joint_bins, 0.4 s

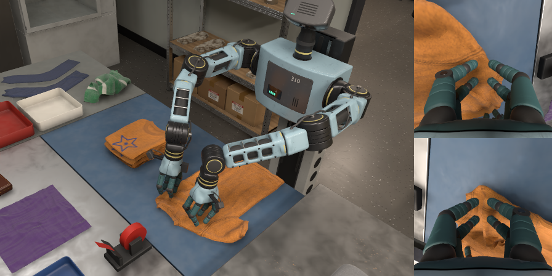R joints 93 9 -109 54 -83 68 19, 628 -66 52, 19 3 -98, -88 -43 -18, 13, tips 19 -14 131, 19 15 131, -19 15 131, -19 -14 131. L joints 96 9 -116 52 -76 66 26, 634 86 51, 18 -1 -98, 95 -27 18, 17, tips 19 16 131, 19 -16 131, -19 -16 131, -19 16 131. Torso joints 636. Base. Camera 1254 651 994, -59 -53 -60, -70 71 7

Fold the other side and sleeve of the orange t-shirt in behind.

127 127 133 127 132 139 76 31 128 128 128 128 128 128 128 128 128 128 128 128 135 138 130 142 129 138 104 46 128 130 128 128 127 127 128 126 128 128 130 128 128 128 128 128
